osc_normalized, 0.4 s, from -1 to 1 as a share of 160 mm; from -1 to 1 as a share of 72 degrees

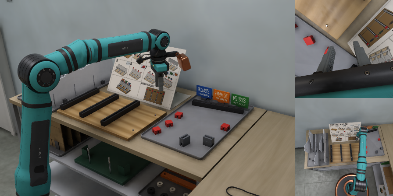R 680 -273 140, 0 1 -100, 75 67 0, 42. Base. Camera -685 -935 827, 79 42 -44, 45 -89 -5

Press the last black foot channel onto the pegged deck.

[0.412, -0.549, 0.206, 0.000, -0.004, -0.297, 0.24, 0.000, 0.000, 0.000]
